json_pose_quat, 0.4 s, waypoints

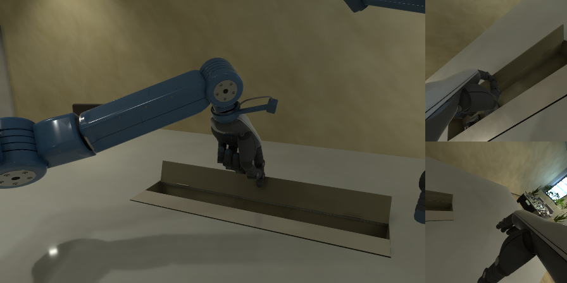R 829 63 248, 0 0 -100, 100 0 0, 136, tips 21 -15 175, 30 148 177, 6 149 178, -18 150 173, -40 147 146. L 772 551 62, -13 -14 -98, -69 -69 19, 0, tips 47 -110 134, 41 -159 171, 7 -57 91, -14 -54 84, -31 -53 78. Camera 439 -154 407, 33 90 -28, 94 -35 -1
{"right": {"position": [0.829, 0.063, 0.248], "rotation": [0.000, 0.707, 0.707, -0.001], "gripper": 0.136, "thumb": [0.021, -0.015, 0.175], "index": [0.030, 0.148, 0.177], "middle": [0.006, 0.149, 0.178], "ring": [-0.018, 0.150, 0.173], "little": [-0.040, 0.147, 0.146]}, "left": {"position": [0.772, 0.551, 0.062], "rotation": [0.092, 0.919, -0.381, -0.033], "gripper": 0.000, "thumb": [0.047, -0.110, 0.134], "index": [0.041, -0.159, 0.171], "middle": [0.007, -0.057, 0.091], "ring": [-0.014, -0.054, 0.084], "little": [-0.031, -0.053, 0.078]}}

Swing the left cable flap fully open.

{"right": {"position": [0.830, 0.064, 0.247], "rotation": [0.000, 0.707, 0.707, -0.002]}, "left": {"position": [0.745, 0.525, 0.035], "rotation": [0.210, 0.900, -0.372, -0.081], "thumb": [0.046, -0.111, 0.134], "ring": [-0.014, -0.054, 0.083]}}
